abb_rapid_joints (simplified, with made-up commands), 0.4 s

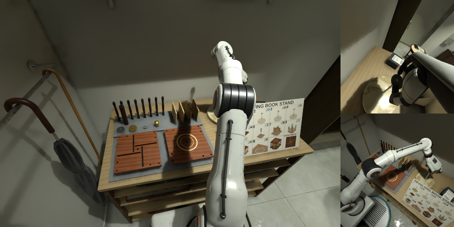R joints 22 43 53 -61 85 64, 728 -395 1056, 13 -3 -99, -17 -99 0, 25, tips 23 34 156, 24 97 156, 9 63 94, -14 59 84, -30 58 76. Torso joints 495. Base. Camera 24 139 1568, 72 -14 -67, -19 -98 0
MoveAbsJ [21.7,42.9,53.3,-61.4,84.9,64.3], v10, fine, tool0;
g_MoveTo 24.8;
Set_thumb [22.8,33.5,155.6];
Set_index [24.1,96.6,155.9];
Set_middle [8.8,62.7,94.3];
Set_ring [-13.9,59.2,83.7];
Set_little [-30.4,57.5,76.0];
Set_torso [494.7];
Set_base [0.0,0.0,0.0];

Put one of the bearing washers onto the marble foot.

MoveAbsJ [22.0,39.8,61.7,-59.8,76.0,73.6], v100, fine, tool0;
g_MoveTo 10.3;
Set_thumb [23.1,37.8,154.5];
Set_index [24.8,92.9,154.4];
Set_middle [8.9,62.7,94.4];
Set_ring [-14.0,59.3,83.6];
Set_little [-30.2,58.1,75.3];
Set_base [0.0,-0.1,0.0];
